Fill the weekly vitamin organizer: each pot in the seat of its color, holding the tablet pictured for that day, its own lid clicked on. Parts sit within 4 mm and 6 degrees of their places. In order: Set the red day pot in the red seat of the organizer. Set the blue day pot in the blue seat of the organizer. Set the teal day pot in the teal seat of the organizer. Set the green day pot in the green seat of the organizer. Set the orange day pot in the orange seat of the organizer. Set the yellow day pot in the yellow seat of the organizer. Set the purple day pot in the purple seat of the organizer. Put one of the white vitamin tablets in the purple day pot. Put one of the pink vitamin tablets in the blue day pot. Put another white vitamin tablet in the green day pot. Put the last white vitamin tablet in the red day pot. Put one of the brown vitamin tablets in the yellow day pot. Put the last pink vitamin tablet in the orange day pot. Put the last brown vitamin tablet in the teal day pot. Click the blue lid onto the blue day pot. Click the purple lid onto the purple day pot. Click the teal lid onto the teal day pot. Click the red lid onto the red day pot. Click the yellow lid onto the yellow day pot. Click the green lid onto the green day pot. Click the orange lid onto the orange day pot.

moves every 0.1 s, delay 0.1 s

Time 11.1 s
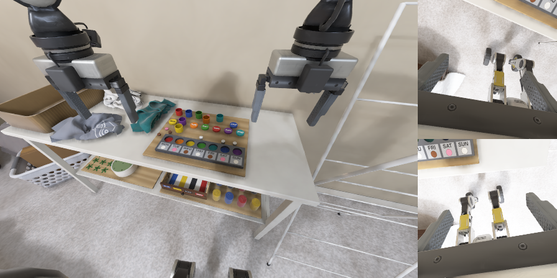C545 R537547313500600500599500490110e595487270 L439549317500600500599500490110e387490267 E506544

hold
B500500503
B499500511
B498500521
B496500532
R499500500 L499500499 B495500543
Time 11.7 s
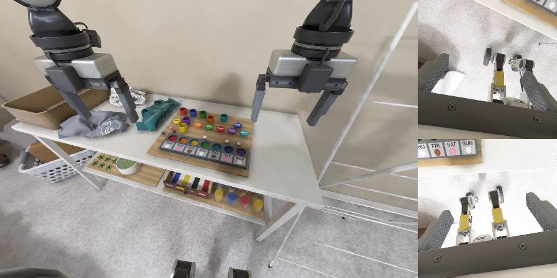C545 R537547313500600500599500490110e595486270 L439549317500600500599500490110e387490267 E506544

B495500553
R499500500 B494500560
B493499567
L499500500 B493499573
B493499577
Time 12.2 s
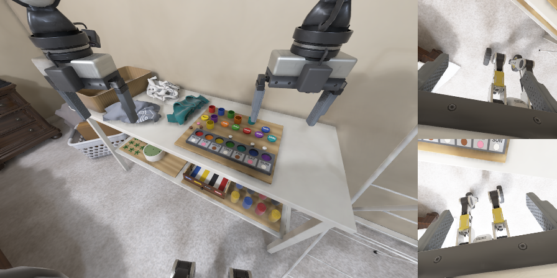C545 R537547313500600500599500490110e596487268 L439549317500600500599500490110e388490271 E506544

R499500500 B492500580
R499500500 B492500581
B492499581
B492499579
B492499576
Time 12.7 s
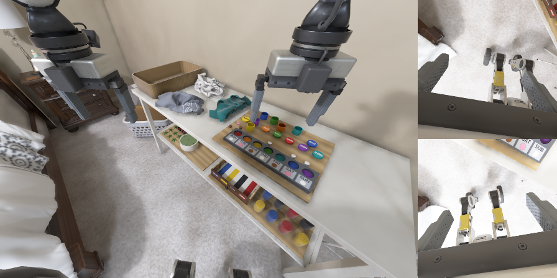C545 R537547313500600500599500490110e596486268 L439549317500600500599500490110e388491270 E506544

L500500499 B493500571
B494500565
B494500557
R501500500 B495500548
L501500500 B496500539
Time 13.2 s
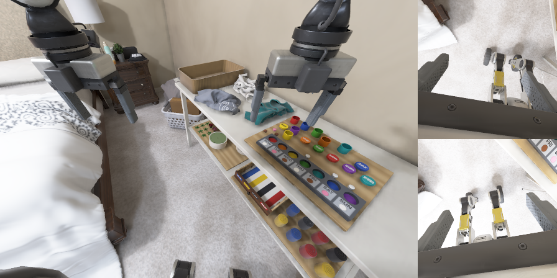C545 R537547313500600500599500490110e595486270 L439549317500600500599500490110e387491267 E506544

L501500501 B497500529
B498500518
R501500500 B500500507
L501500500 B507500499
B518499493
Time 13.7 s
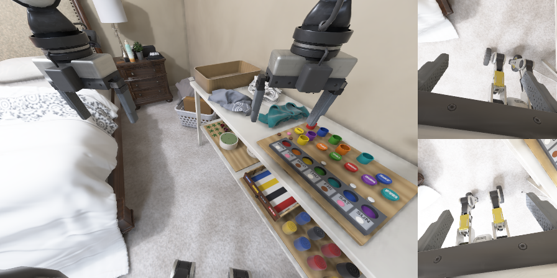C545 R537547313500600500599500490110e595487270 L439549317500600500599500490110e387490267 E506544

B531499489
L501501503 B542499485
B551500482
B559499480
R501501500 B564499478
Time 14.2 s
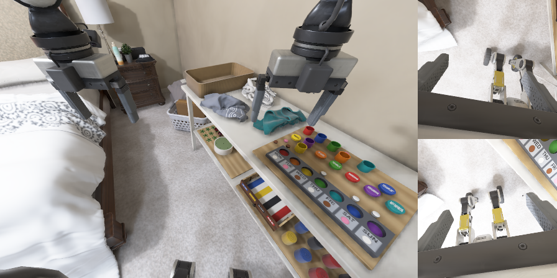C545 R537547313500600500599500490110e595486270 L439549317500600500599500490110e387490268 E506544

B566499477
R501500500 B564499477
B561498478
B555498480
B547499483
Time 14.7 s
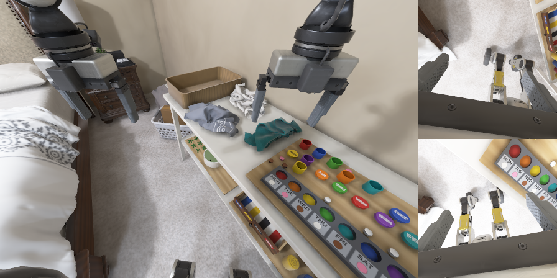C545 R537547313500600500599500490110e595486269 L439549317500600500599500490110e387490267 E506544

B536500487
R499499499 B524500491
B512500496
hold
hold
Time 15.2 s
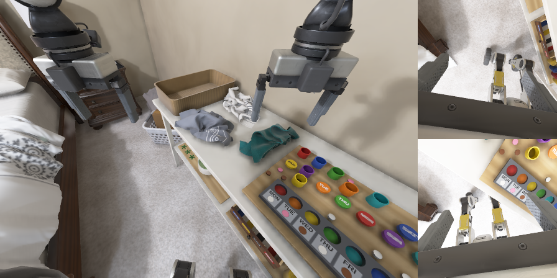C545 R537547313500600500599500490110e595486270 L439549317500600500599500490110e387490267 E506545

R499500499
L500500500
hold
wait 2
E490500
E468499
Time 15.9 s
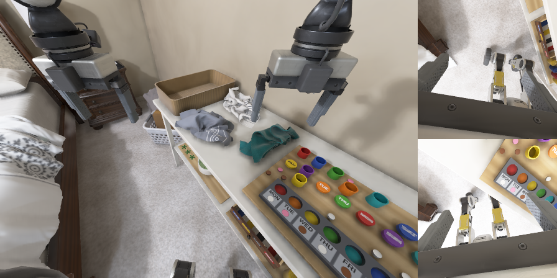C545 R537547313500600500599500490110e595486270 L439549317500600500599500490110e387490267 E506544

E436499
E403498
E374498
E355497
E346497
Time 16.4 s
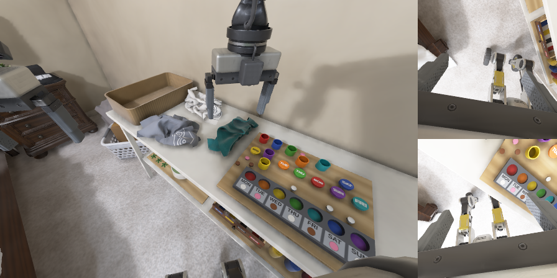C545 R499547322500600500595500532110e570487307 L408549285500600500595500532110e382490218 E482544

E350497
E364497
E388498
E421498
hold
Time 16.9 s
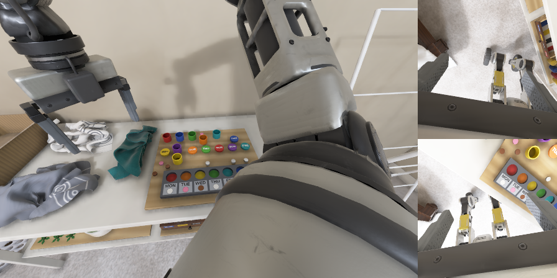C544 R438547299500600500549500587110e500487335 L395550211500600500549500587110e420491143 E440543

hold
hold
hold
hold
hold
hold
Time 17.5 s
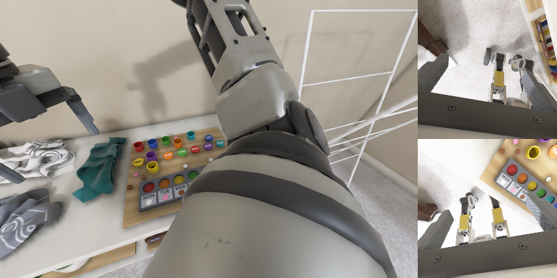C544 R431548292500600500540500592110e489487335 L397550200500600500540500592110e429491135 E434543

hold
R500499502500501500500
R499498506500504501500
R499497511500507502500
R499495516500510503500e513496503
R499493521500513504500e518494503
R500491525500516505500e521494504
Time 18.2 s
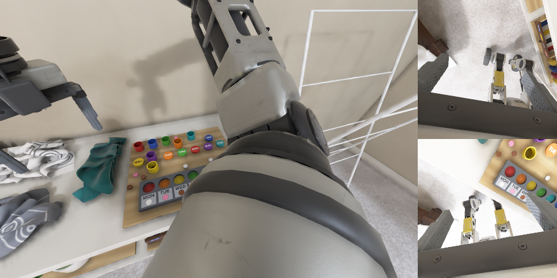C544 R430546298497600500550501586110e494486336 L397550200500600500540500592110e429491135 E434543

R501490530499519506500e525496505
R502489534498522506500e528497506
R504488537497524507500e531498506
R506488540496526508500e535499506
R509488542494528509500e538503507
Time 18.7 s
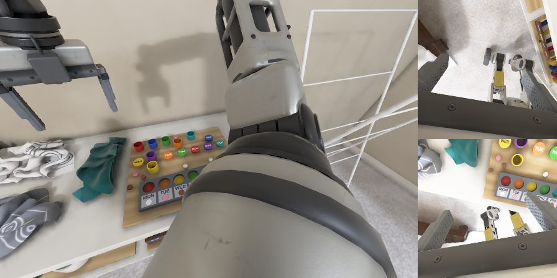C544 R432540317484599500581514556110e510484339 L397550200500600500540500592110e429491135 E434543

R511489543492529510500e539507507
R512490543491530511500e540510507
R514493542488531511500e540514506
R515496541486531511500e539519506
R515500538483531511500e536525507
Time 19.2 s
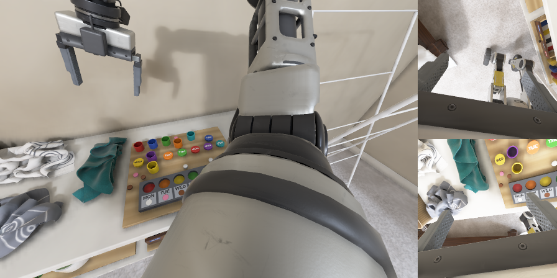C544 R438535338465594495593535506110e531491343 L397550200500600500540500592110e429491135 E434543

R513504534481530511500e532529508
R511509529479528511500e529532507
R509514525478526510500e525535507
R509520523480522506500e518538508
R509528521483518502500e511539508
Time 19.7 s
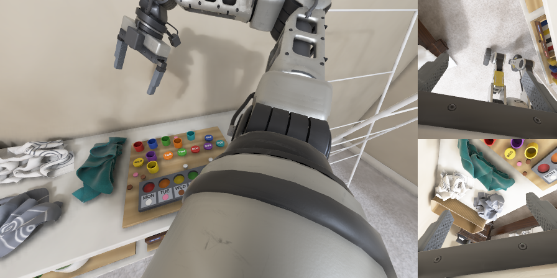C544 R444540354443581486573542446110e545509348 L397550200500600500540500592110e429491135 E434543

R507535518485514499500e505541508
R504539512486510496500e499540508
R500542505488506494500e491536509
R494542498490504492500e486536508
R489540491491502492500e480533509
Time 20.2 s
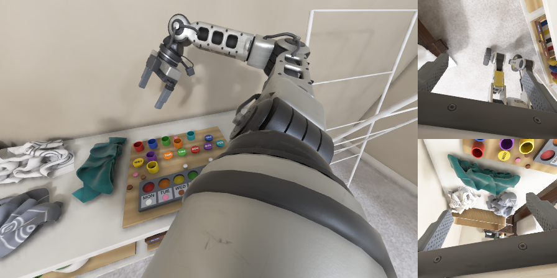C544 R445561360445580475561519423110e543530352 L397550200500600500540500592110e429491135 E434543

R485536486492500491500e475528508
R482532482495498491500e470522507
R479527480497496491500e468517506
R479524479499496490500e466511505
R480520479501496490500e465506504
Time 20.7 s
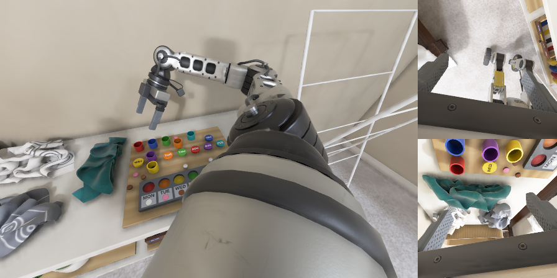C544 R436577352458584466565502424110e527541355 L397550200500600500540500592110e429491135 E434543

R481516480503495491500e467504502
R482512482505495492500e468501501
R484509485506496492500e470498500
R485506488507496492500e472495499
R487504491507496493500e475491499
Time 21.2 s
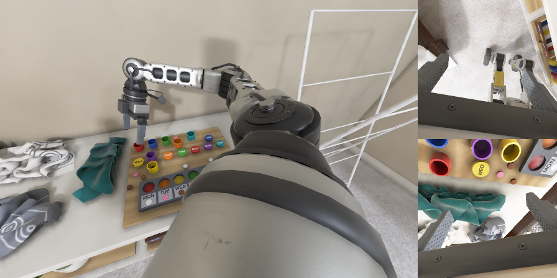C544 R427584343476592471571496430110e510541355 L397550200500600500540500592110e429491135 E434543

R489503493508497494500e477492498
R491501495508498495500e481491498
R492499496507498496500e485490498
R494499498506499497500e487493498
R495499499505499498500e489495498
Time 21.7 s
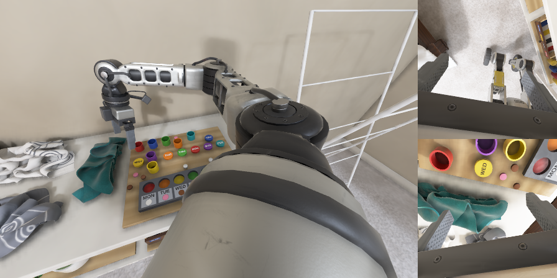C544 R421584339487598484574499433110e500536354 L397550200500600500540500592110e429491135 E434543

R496499499503499498500e491496498
R498499500502500499500e495497499
Re499497500
R500500500
hold
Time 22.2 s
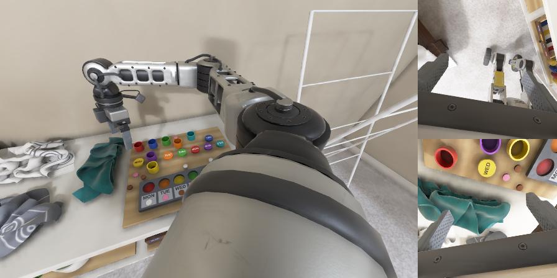C544 R420584339488598487574500433110e498535354 L397550200500600500540500592110e429491135 E434543

hold
R499509509
R497518519500499499500
R495527527
R493532532500500500460
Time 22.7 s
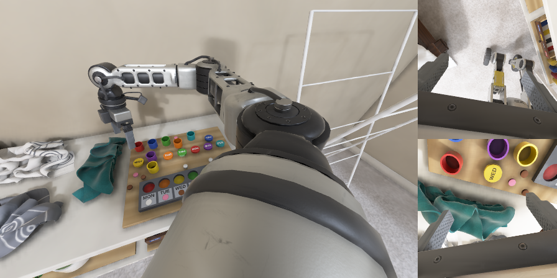C544 R419591346489599487575499434110e497537353 L397550200500600500540500592110e429491135 E434543

R494536534500500500460
R494536532500500500460
R495532525500500500472
R497526517
R499515509501500501500
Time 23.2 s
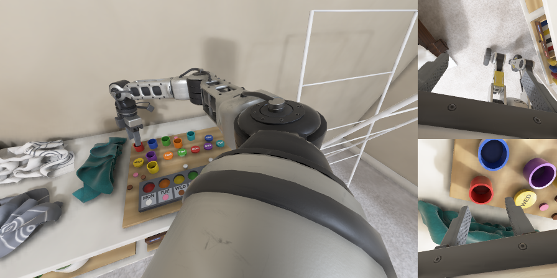C544 R416608360490598486575499434052e491544350 L397550200500600500540500592110e429491135 E434543

hold
hold
hold
hold
hold
R499511500
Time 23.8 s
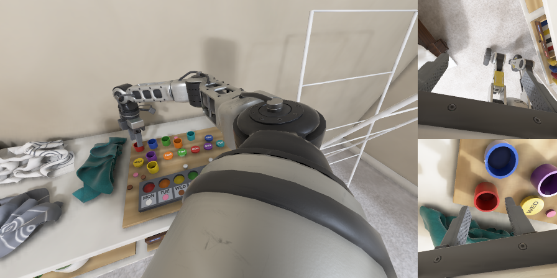C544 R416609361489598487575500434052e491544350 L397550200500600500540500592110e429491135 E434543

R499520500
R500518499
R501509500
hold
hold
